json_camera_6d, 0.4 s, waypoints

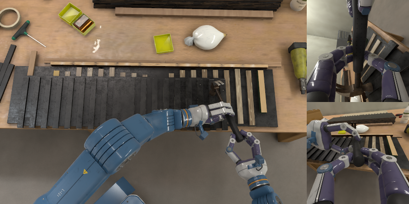R 279 114 1018, -21 -80 56, 98 -18 12, 13, tips 0 -16 144, 12 13 146, -12 13 147. L 253 38 1057, 95 -9 31, -22 51 83, 16, tips 0 19 144, 12 -14 146, -12 -13 146. Camera 1136, 0 -27 -96
{"right": {"position": [0.279, 0.114, 1.018], "rotation": [-0.008, -0.570, -0.821, 0.977, -0.180, 0.116], "gripper": 0.013, "thumb": [0.000, -0.016, 0.144], "index": [0.012, 0.013, 0.146], "middle": [-0.012, 0.013, 0.147]}, "left": {"position": [0.253, 0.038, 1.057], "rotation": [0.229, 0.857, -0.461, -0.225, 0.507, 0.832], "gripper": 0.016, "thumb": [0.000, 0.019, 0.144], "index": [0.012, -0.014, 0.146], "middle": [-0.012, -0.013, 0.146]}}

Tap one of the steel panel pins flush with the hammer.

{"right": {"position": [0.279, 0.114, 1.018], "rotation": [-0.007, -0.570, -0.822, 0.978, -0.175, 0.113], "gripper": 0.000, "thumb": [0.000, 0.004, 0.135], "index": [0.012, -0.009, 0.135], "middle": [-0.012, -0.005, 0.138]}, "left": {"position": [0.253, 0.038, 1.057], "rotation": [0.227, 0.859, -0.460, -0.226, 0.506, 0.833], "gripper": 0.003, "thumb": [0.000, 0.020, 0.144], "index": [0.012, -0.016, 0.146], "middle": [-0.012, -0.014, 0.146]}}
